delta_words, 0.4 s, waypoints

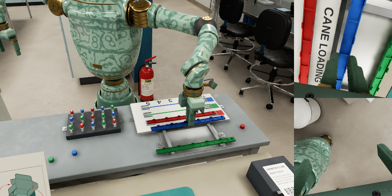R -734 492 1137, 0 100 0, -92 0 40, 110. L 160 554 642, 3 100 -4, 21 -5 -98, 16. Base. Camera 1457, 0 57 82, 100 0 0

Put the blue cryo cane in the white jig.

R right 0 L left 22 down 2 away 111 tipnear 3 tipright 1 close 16 B500500500
